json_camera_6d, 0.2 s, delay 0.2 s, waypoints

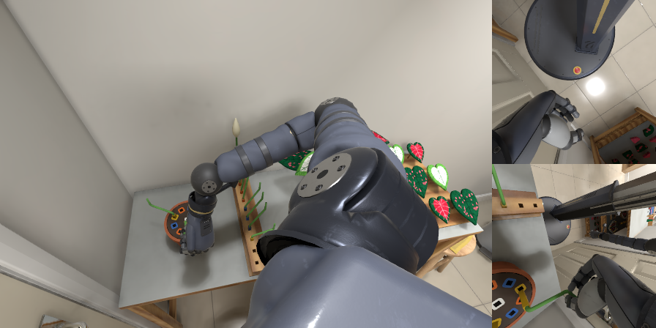R -157 211 635, -65 46 61, 44 88 -19, 0, tips 13 25 123, 19 42 116, 5 34 96, -9 33 67, -20 34 63. L -51 1000 508, 22 97 -7, 9 -9 -99, 21, tips 15 -29 124, 21 -64 125, 4 -65 125, -12 -65 122, -28 -67 109. Base. Head -56 49. Camera 1636, 0 -66 -75
{"right": {"position": [-0.157, 0.211, 0.635], "rotation": [0.622, -0.146, 0.769, 0.439, 0.878, -0.189], "gripper": 0.000, "thumb": [0.013, 0.025, 0.123], "index": [0.019, 0.042, 0.116], "middle": [0.005, 0.034, 0.096], "ring": [-0.009, 0.033, 0.067], "little": [-0.020, 0.034, 0.063]}, "left": {"position": [-0.051, 1.000, 0.508], "rotation": [0.972, -0.209, 0.103, 0.087, -0.088, -0.992], "gripper": 0.021, "thumb": [0.015, -0.029, 0.124], "index": [0.021, -0.064, 0.125], "middle": [0.004, -0.065, 0.125], "ring": [-0.012, -0.065, 0.122], "little": [-0.028, -0.067, 0.109]}, "base": [0.000, 0.000, 0.000], "head": [-0.978, 0.849]}

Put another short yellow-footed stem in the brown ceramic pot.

{"right": {"position": [-0.157, 0.221, 0.646], "rotation": [0.621, -0.160, 0.768, 0.450, 0.874, -0.181], "gripper": 0.000, "thumb": [0.012, 0.029, 0.122], "index": [0.019, 0.042, 0.115], "middle": [0.005, 0.034, 0.096], "ring": [-0.010, 0.033, 0.067], "little": [-0.019, 0.034, 0.063]}, "left": {"position": [-0.052, 1.000, 0.508], "rotation": [0.973, -0.206, 0.101, 0.084, -0.087, -0.993], "gripper": 0.021, "thumb": [0.015, -0.029, 0.125], "index": [0.021, -0.064, 0.125], "middle": [0.004, -0.065, 0.126], "ring": [-0.012, -0.065, 0.122], "little": [-0.028, -0.067, 0.109]}, "base": [0.000, 0.000, 0.000], "head": [-0.977, 0.849]}
